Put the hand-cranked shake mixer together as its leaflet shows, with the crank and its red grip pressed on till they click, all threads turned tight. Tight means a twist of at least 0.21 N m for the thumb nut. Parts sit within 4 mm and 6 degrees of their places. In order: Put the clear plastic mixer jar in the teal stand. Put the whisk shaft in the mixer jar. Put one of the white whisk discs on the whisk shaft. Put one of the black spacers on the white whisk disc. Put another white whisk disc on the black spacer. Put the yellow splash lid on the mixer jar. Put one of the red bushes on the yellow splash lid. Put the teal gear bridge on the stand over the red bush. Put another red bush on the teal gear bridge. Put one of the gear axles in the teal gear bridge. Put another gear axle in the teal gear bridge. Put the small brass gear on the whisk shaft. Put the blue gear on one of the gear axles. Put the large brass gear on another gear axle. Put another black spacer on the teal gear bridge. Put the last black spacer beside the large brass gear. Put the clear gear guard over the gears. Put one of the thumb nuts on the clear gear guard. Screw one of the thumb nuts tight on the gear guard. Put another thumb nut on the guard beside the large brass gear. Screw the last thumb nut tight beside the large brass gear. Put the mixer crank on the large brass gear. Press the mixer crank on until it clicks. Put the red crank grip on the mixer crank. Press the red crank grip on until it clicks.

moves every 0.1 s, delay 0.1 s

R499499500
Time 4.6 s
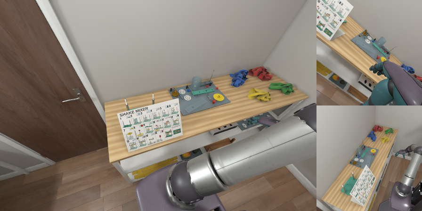C549 R635662343500600500462500593096t515488623i521606624m504606625r487607622l472604602e584560287

hold
Ri501500500r500489501l500498501
Ri502500500m501500500r500458494l502476507
Rm502500500r502437467l506446496
Rm502500500r503451448l507440468
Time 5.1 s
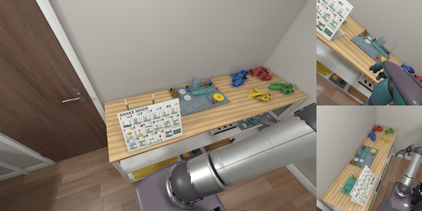C549 R635662343500600500462500593096t515488623i523605624m505606625r488560612l474575609e584560287

Ri501500500r502479458l505464455
Rl501490466
hold
Rr500500498l500502495
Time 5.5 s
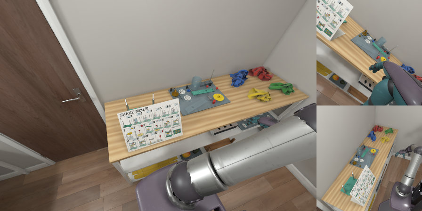C549 R635662343500600500462500593096t515488623i524605624m506606625r490539570l478538563e584560287

Rr500500498l500501497 B500498500
Rr500500498l501500498 B501492500
Rr500500498 B502484499
B504476498
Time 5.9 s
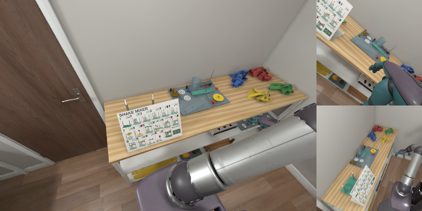C549 R635662343500600500462500593096t515488623i524605624m506606625r490539568l479539560e585560288

R501501501 B505468498
Rr500501499 B505461498
B506454497
B507449497
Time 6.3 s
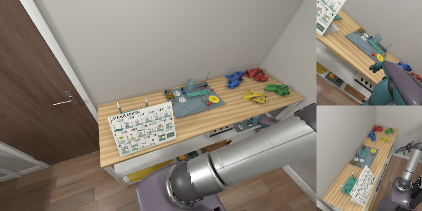C549 R635662343500600500462500593096t515488623i524605624m506606625r490540567l479539560e585560288

B507444497
B508440497
B508437496
B509435496
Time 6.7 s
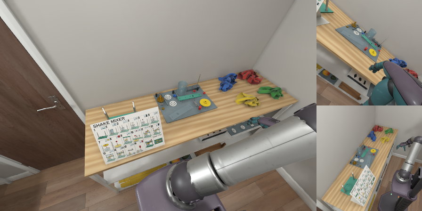C549 R635662343500600500462500593096t515488623i524605624m506606625r490540567l479539560e584560287

B509434496
B509434496
B508435496
B508437496
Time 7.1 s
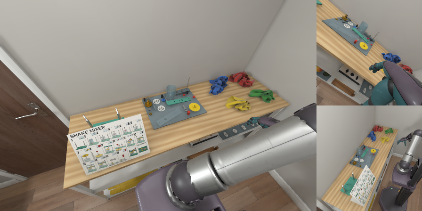C549 R635663343500600500462500593096t515488623i524605624m506606625r490540567l479539560e584560287

B508439496
B508443497
B507448497
B507453497
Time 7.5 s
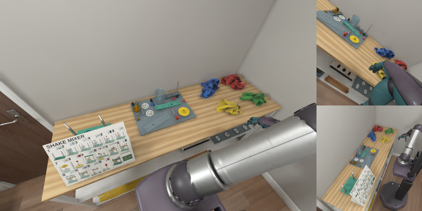C549 R634663343500600500462500593096t515488623i524605624m506606625r490540567l479539560e583560287

B506459497
B505466498
B503474499
B502482499
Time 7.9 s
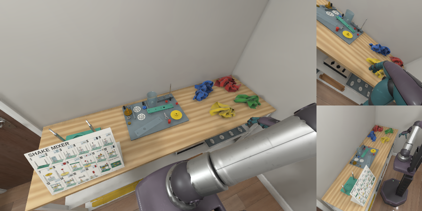C549 R634663343500600500462500593096t515488623i524605624m506606625r490540567l479539560e583560287

B501490499
hold
hold
hold
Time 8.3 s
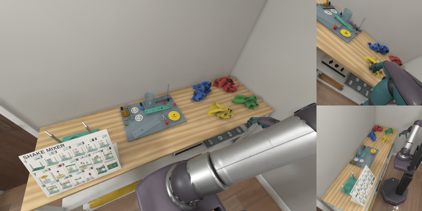C549 R634662343500600500462500593096t515488623i524605624m506606625r490540567l479539560e584560287

hold
hold
hold
hold
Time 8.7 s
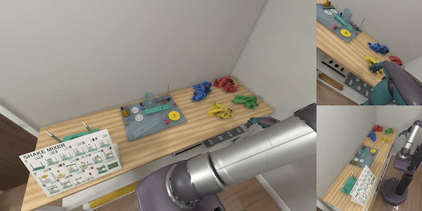C549 R635662343500600500462500593096t515488623i524605624m506606625r490540567l479539560e584560287

hold
R499503500e500504500
R499511500e500512500
R499521500e501521500
R499529500e502528500
R499532499e502531500
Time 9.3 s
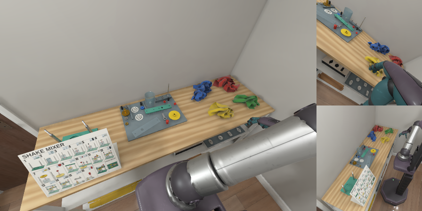C549 R635663343500600500462500593096t515488623i524605624m506606625r490540567l479539560e584561287

R499533499e502531500
R499530499e501530500
R499525500e499527500
R499516500e498521500
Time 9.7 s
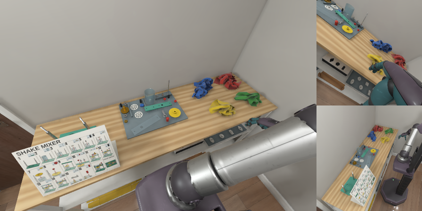C549 R635664343500600500462500593096t515488623i524605624m506606625r490540567l479539560e585562287

hold
hold
hold
hold
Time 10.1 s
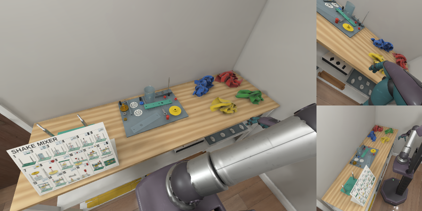C549 R635662343500600500462500593096t515488623i524605624m506606625r490540567l479539560e584560287

R499486500
R499470500
R499450500
R499438499
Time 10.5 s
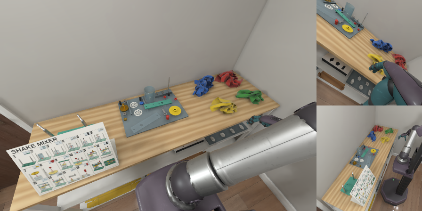C549 R635655343500600500462500593096t515488623i524605624m506606625r490540567l479539560e581557287

R499430499
R499426499
R498425500
R498424500
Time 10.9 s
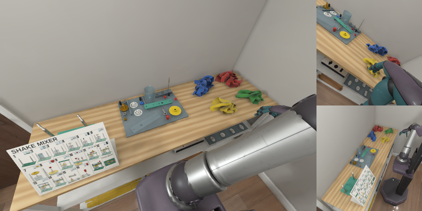C549 R635633343500600500462500593096t515488623i524605624m506606625r490540567l479539560e574550285

R498424500
R498424500
R495424502500498500500
R492425504500497500500
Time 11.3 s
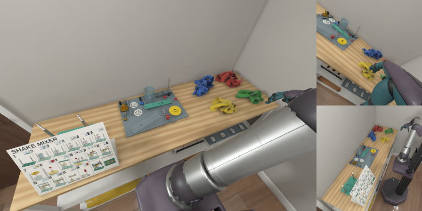C549 R635609343500600500462500592096t515488623i524605624m506606625r490540567l479539560e568546285

R485427509500497500500
R478431513500497500500
R468437520500497501500
R460443526500496501500
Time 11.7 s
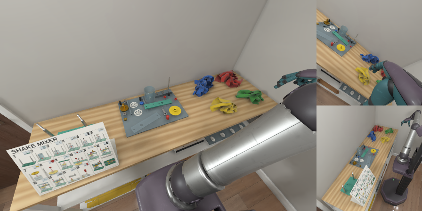C549 R629587347500600500459500591096t515488623i524605624m506606625r490540567l479539560e565544286

R452452531500496500500
R446461535500496500500
R442471538500496500500
R439480539500496500500
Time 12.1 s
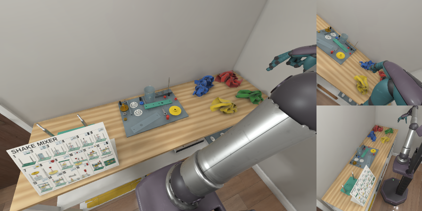C549 R614573358500600500455500589096t515488623i524605624m506606625r490540567l479539560e557540288

R438488541500497500500
R437494541500497500500
R436499542500497500500
R437503541500496500500
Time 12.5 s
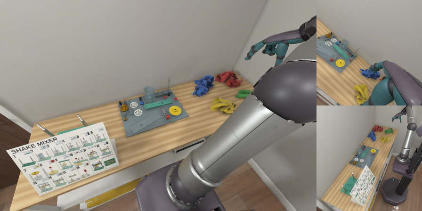C549 R595571371500600500452500588096t515488623i524605624m506606625r490540567l479539560e549537289

R437508541500496500500
R438511541501496500500
R438515540501496500500
R442516538
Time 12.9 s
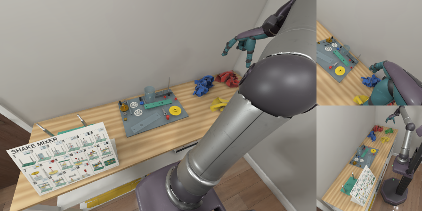C549 R575574384500600500448501585096t515488623i524605624m506606625r490540567l479539560e543535291

R457513527
R475507515500499500500
hold
hold
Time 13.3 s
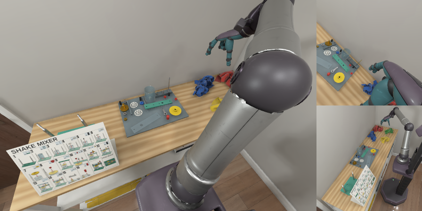C549 R565577391500600499447501585096t515488623i524605624m506606625r490540567l479539560e541535292

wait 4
R500499498
hold
hold
R482507510500499500500
R464515523500498500500
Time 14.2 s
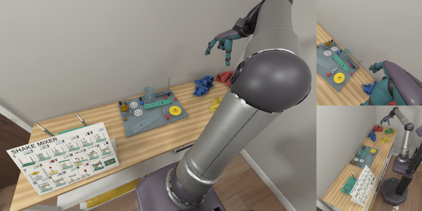C549 R564577391500600500446501584096t515488623i524605624m506606625r490540567l479539560e541535293

R449522533500497500500
R444526537500496500500
R442528538501496500500
R443530537501496500500
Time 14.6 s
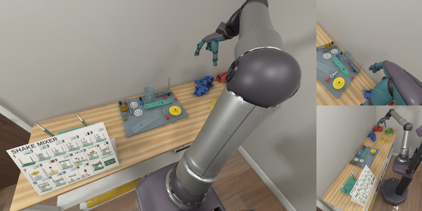C549 R550584401500600499444501583096t515488623i524605624m506606625r490540567l479539560e540536298

R443532537501496500500
R444534536
R445536536501497500500
R446537535501497500500
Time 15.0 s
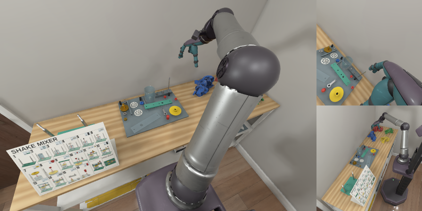C549 R532594413500600499440501580096t515488623i524605624m506606625r490540567l479539560e538540307

R447539534501496500500
R448541534501496500500
R449543533500496500500
R450545532500497500500
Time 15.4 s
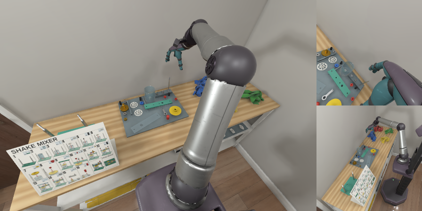C549 R515607424500600499437501578096t515488623i524605624m506606625r490540567l479539560e536545319

R452547531501497500500
R453549530501497501500
R455551529501496501500
R457553528501496500500
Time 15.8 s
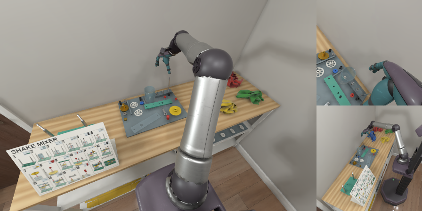C549 R500622434500600499435501576096t515488623i524605624m506606625r490540567l479539560e532554331

R459557526501496500500
R462559524501497500500
R466562522501497500500
R469564520500497500500
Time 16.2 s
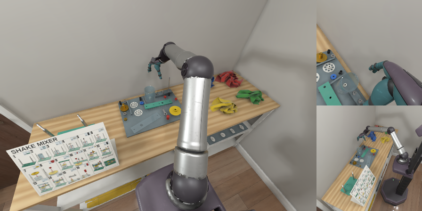C549 R487640443500600499431501573096t515488623i524605624m506606625r490540567l479539560e526567343

R475566516500496500500
R479566512
R487559508501497500500
R492548504
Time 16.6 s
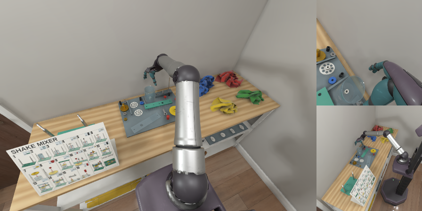C549 R479661448500600499429501570096t515488623i524605624m506606625r490540567l479539560e522581351

R497531501
hold
hold
hold
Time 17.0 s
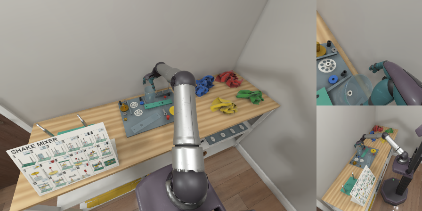C549 R478671449500600500428501569096t515488623i524605624m506606625r490540567l479539560e522585353

hold
hold
R501506497500499501500
R501514494
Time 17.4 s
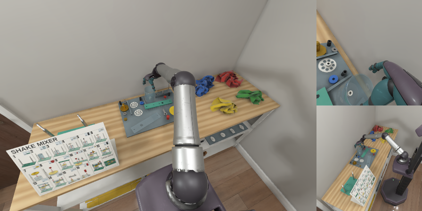C549 R478671449500600500428500569096t515488623i524605624m506606625r490540567l479539560e522586353

R502521494
R501522496
R501518498
R500512499t500505501i500493501m500495500
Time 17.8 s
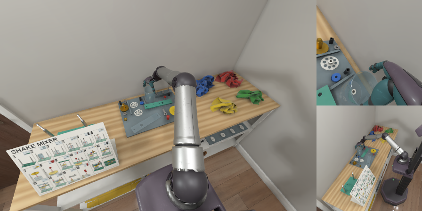C549 R478678448500600500427500569096t515488623i524605624m506606625r490540567l479539560e524589355

R500506499i500492501
Rt500505501i500493500m500495500
Rt500502501i500495500m500495500
Ri500499500m500495500
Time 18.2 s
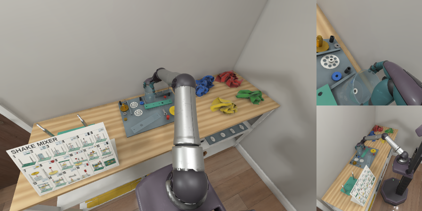C549 R478680448500600500427500569092t515492624i524597625m506600625r490540567l479539560e524590355

Rm500495500
Rt500501500m500495500
Rt500504501i500497501m500499500
Rt500513503i500492501m500495500r500500498l500501498
Rt501522504i499489501m500491500r500500497l500500497
Rt501525504i499488501m500489500r500500497l501500497
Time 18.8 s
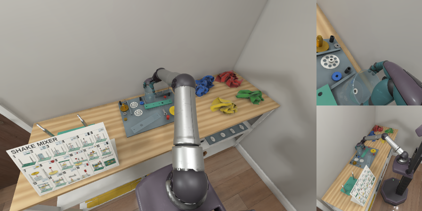C549 R478680448500600500427500569089t514492624i524596625m506596625r490540565l479539559e524590355

R500494499t501524503i499488501r500500497l501500497
R500486499t501523503r500500497
R500477499t501522503i499487501r500500497l500500498
R501471499m500488500r500500497l500500498
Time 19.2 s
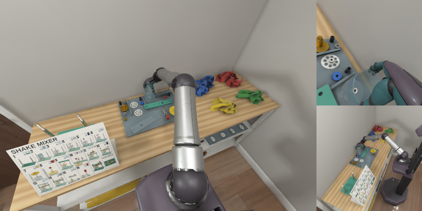C549 R478678448500600499427500569087t515494625i524597625m506597625r490540562l479539555e524588354

R501476499
Rr500501497l500501498
hold
hold
